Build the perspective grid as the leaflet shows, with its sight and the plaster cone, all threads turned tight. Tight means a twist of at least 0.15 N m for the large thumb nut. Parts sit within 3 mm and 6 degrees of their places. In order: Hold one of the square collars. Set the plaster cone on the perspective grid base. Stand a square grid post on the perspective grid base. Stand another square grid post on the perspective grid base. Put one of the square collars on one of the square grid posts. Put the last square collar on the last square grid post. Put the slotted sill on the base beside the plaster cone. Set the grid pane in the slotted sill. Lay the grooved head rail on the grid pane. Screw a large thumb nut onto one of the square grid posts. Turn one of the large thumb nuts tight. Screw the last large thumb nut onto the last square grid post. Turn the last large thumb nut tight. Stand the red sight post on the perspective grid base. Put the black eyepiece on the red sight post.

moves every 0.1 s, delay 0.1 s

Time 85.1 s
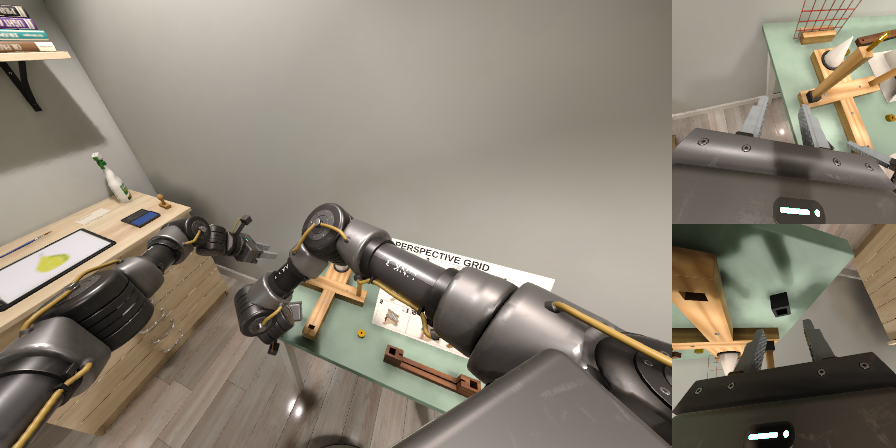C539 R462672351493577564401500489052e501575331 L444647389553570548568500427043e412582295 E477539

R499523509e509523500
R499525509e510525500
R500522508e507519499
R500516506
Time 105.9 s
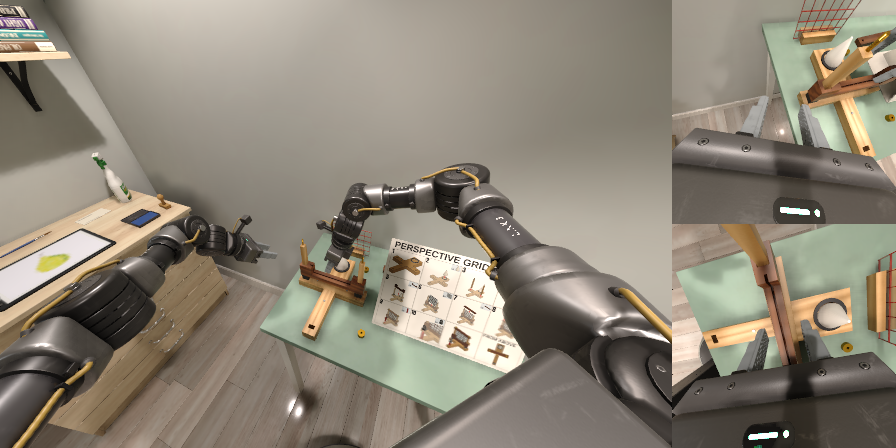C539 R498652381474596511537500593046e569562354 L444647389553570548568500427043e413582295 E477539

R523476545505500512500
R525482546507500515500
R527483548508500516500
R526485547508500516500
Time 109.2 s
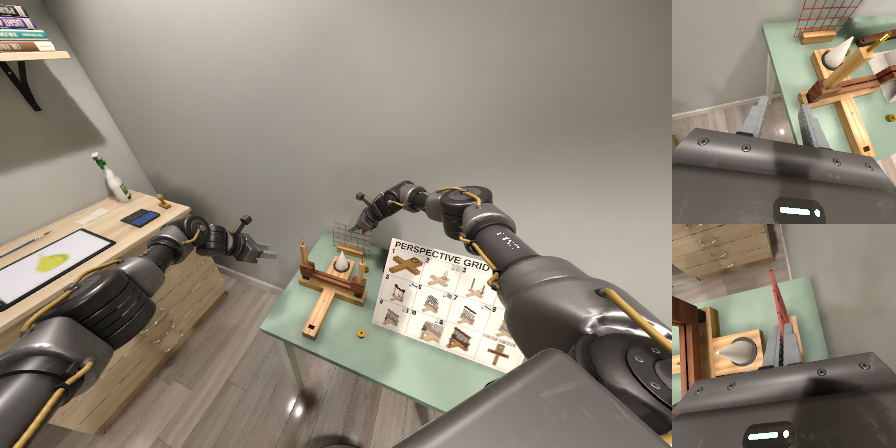C539 R515653427441577525537498593002e574575351 L444647389553570548568500427043e413582295 E477539

R500479499
R500484500
hold
R499497500
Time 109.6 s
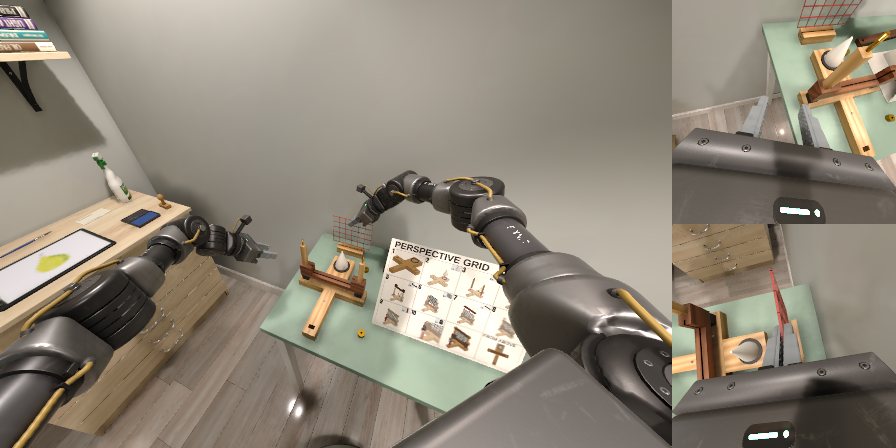C539 R515644427441577525537498593002e577570352 L444647389553570548568500427043e413582295 E477539

hold
R500499500
hold
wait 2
R498487503
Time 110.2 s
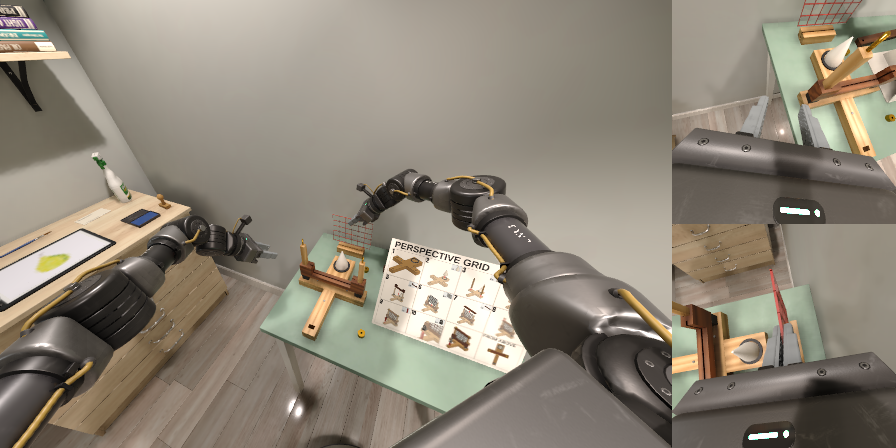C539 R515644427441577525537498593002e577569352 L444647389553570548568500427043e413582295 E477539

R496474506
R490462505
R483460498
R478464482
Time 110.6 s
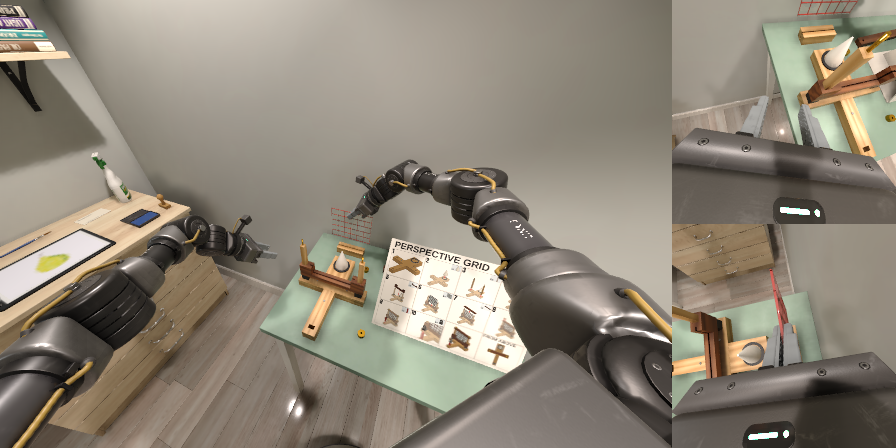C539 R513635428441577525537498593002e576564352 L444647389553570548568500427043e412582295 E477539

R479475465499500501500
R481482454e531488493 Le500500499
R484487451
R484491449499500500500
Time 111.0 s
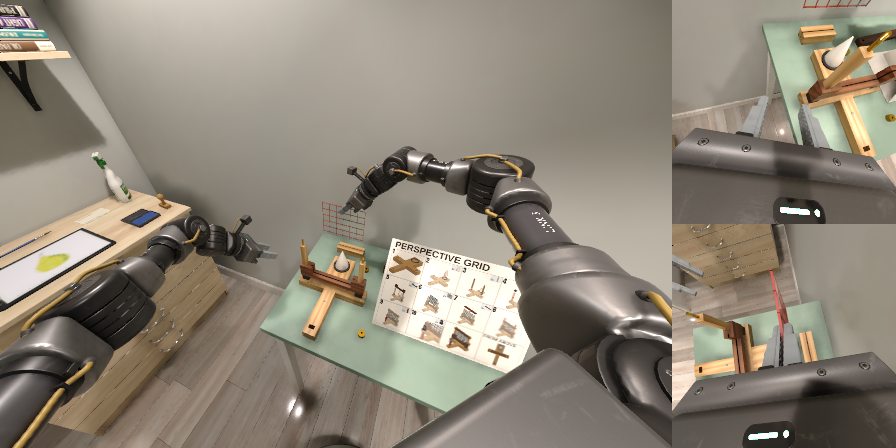C539 R505623417441577525537498593002e584557351 L444647389553570548568500427043e413582295 E477539

R485494449
R486497448
R488499448499499501500
R492504452
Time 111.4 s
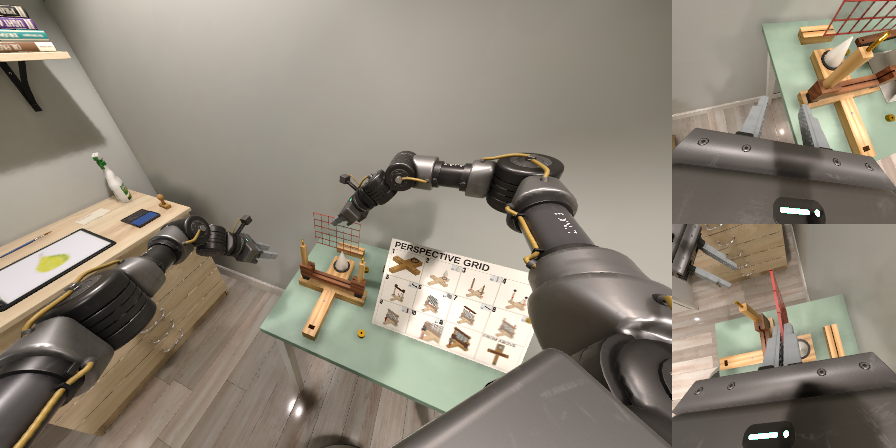C539 R498621395441577525538499593002e593556348 L444647389553570548568500427043e413582295 E477539

R494508459
R496512473
R497514485
R498510494
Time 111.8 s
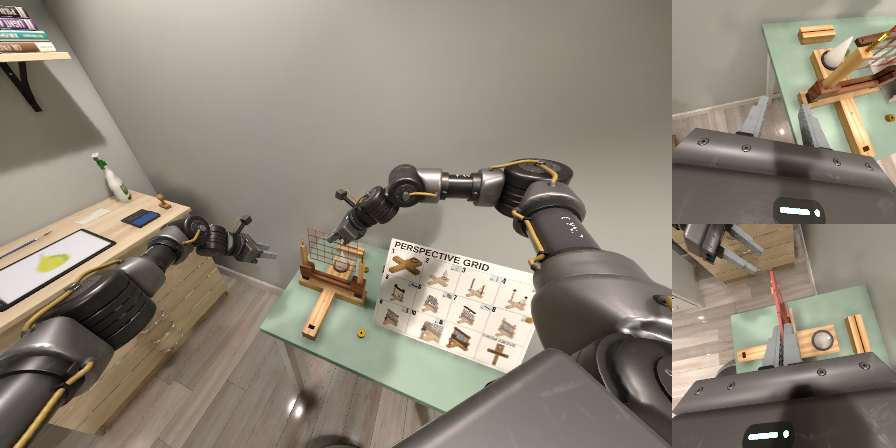C539 R496623379440576524537500593002e596558347 L444647389553570548568500427043e413582295 E477539

hold
hold
hold
hold
